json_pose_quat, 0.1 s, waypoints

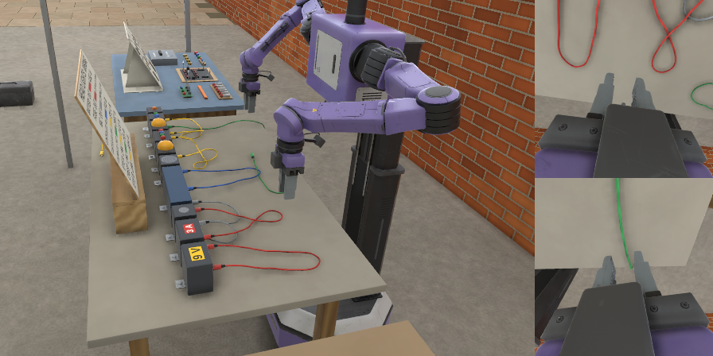R 260 -447 882, 1 0 -100, 19 -98 0, 30. L 363 359 947, 0 0 -100, 2 -100 0, 30. Base. Camera 744 1380 1569, -27 -84 -47, -96 28 5
{"right": {"position": [0.260, -0.447, 0.882], "rotation": [0.000, -0.996, -0.094, -0.003], "gripper": 0.030}, "left": {"position": [0.363, 0.359, 0.947], "rotation": [0.001, 1.000, 0.012, -0.001], "gripper": 0.030}, "base": [0.000, 0.000, 0.000]}

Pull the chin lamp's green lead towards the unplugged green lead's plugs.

{"right": {"position": [0.238, -0.454, 0.882], "rotation": [0.001, -0.995, -0.097, 0.001]}, "left": {"position": [0.364, 0.358, 0.947], "rotation": [0.000, 1.000, 0.010, 0.002]}, "base": [0.000, 0.000, 0.001]}
